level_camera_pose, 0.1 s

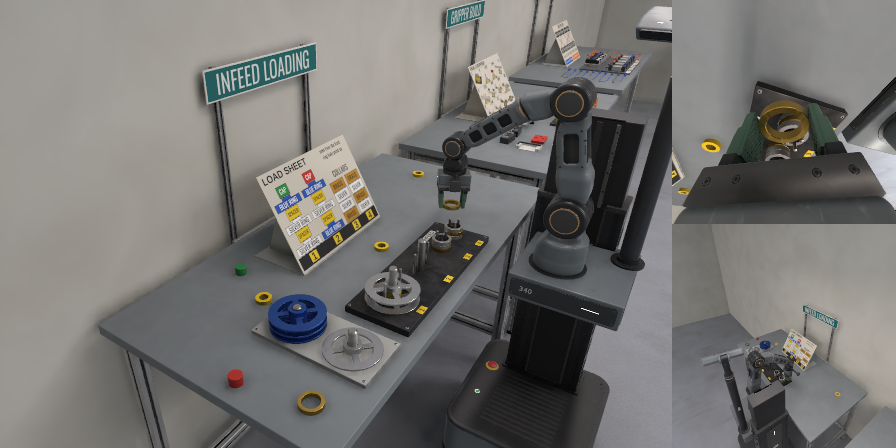R 351 724 1460, 0 100 0, 100 0 -8, 55. Base. Camera 824, -1 48 88, 100 1 0
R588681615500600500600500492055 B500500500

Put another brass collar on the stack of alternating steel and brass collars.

R587680603500600499600500492042
